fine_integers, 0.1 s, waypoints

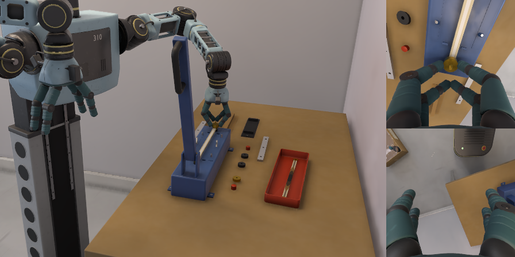R 329 -261 305, 0 0 -100, 0 100 0, 112, tips 19 -66 131, 19 66 131, -19 66 131, -19 -66 131. L 330 382 100, -5 8 -100, -84 -55 0, 19, tips 19 17 131, 19 -18 131, -19 -7 128, -19 7 128. Base. Camera 1034 -813 640, -51 77 -38, 82 57 3
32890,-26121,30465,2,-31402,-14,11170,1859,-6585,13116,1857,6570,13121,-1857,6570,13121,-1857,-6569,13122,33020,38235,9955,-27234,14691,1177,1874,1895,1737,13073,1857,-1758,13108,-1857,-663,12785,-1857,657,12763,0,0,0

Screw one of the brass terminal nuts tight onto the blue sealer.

32887,-26058,30480,3,-31410,-18,11170,1859,-6583,13116,1857,6567,13122,-1857,6567,13122,-1857,-6567,13122,34514,38532,9955,-19080,24074,826,270,1893,939,12778,1857,-446,12607,-1857,-452,12677,-1857,550,12659,28,-44,-5
